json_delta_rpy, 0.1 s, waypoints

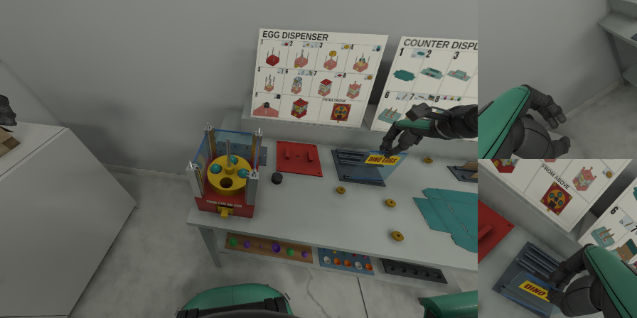R 433 -479 944, -5 3 -100, 97 -25 -5, 0, tips 15 40 124, 25 52 126, 6 53 125, -10 40 59, -21 40 54. L 455 433 1087, 0 -1 -100, -97 26 0, 19, tips 15 -30 124, 23 -64 125, 6 -64 126, -10 -40 66, -22 -39 60. Base. Head -6 41. Camera 135 -9 1297, 66 -8 -75, -11 -99 1

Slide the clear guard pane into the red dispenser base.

{"right": {"position": {"x": -1.2, "y": -0.1, "z": 17.7}, "rotation": {"roll": -0.1, "pitch": -0.1, "yaw": -0.2}, "thumb": {"thumb_x": 2.4, "thumb_y": 18.8, "thumb_z": -7.2}, "index": {"index_x": -3.3, "index_y": -10.1, "index_z": -4.6}, "middle": {"middle_x": -0.6, "middle_y": -7.8, "middle_z": -3.8}, "ring": {"ring_x": -0.1, "ring_y": 1.1, "ring_z": -2.1}, "little": {"little_x": 0.0, "little_y": 1.1, "little_z": -1.4}}, "left": {"position": {"x": 0.1, "y": -0.8, "z": 0.0}, "rotation": {"roll": 0.0, "pitch": 0.0, "yaw": -0.8}, "thumb": {"thumb_x": 0.0, "thumb_y": -0.1, "thumb_z": 0.0}, "middle": {"middle_x": 0.0, "middle_y": 0.7, "middle_z": -1.0}, "ring": {"ring_x": 0.0, "ring_y": 0.0, "ring_z": 0.1}, "little": {"little_x": 0.2, "little_y": 0.0, "little_z": 0.1}}, "base": {"forward": -0.3, "left": 0.2, "turn_left": 0.0}, "head": {"pan": 0.1, "tilt": 0.0}}
